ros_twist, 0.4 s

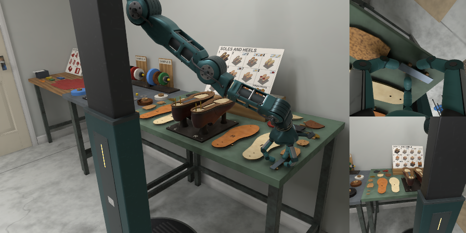R 312 -468 6, 0 1 -100, -100 -6 0, 42, tips 0 -30 137, 25 15 137, -25 15 136. Base. Camera -562 -878 553, 61 71 -35, 74 -67 -6

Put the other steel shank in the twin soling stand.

twist: {linear: {x: 0.007, y: 0.001, z: 0.000}, angular: {x: 0.00, y: 0.00, z: 0.00}}
gripper: {position: 0.042}
thumb: {thumb_x: 0.000, thumb_y: 0.000, thumb_z: 0.000}
index: {index_x: 0.000, index_y: 0.000, index_z: 0.000}
middle: {middle_x: 0.000, middle_y: 0.000, middle_z: 0.000}
cmd_vel: {linear: {x: 0.000, y: 0.000}, angular: {z: 0.000}}
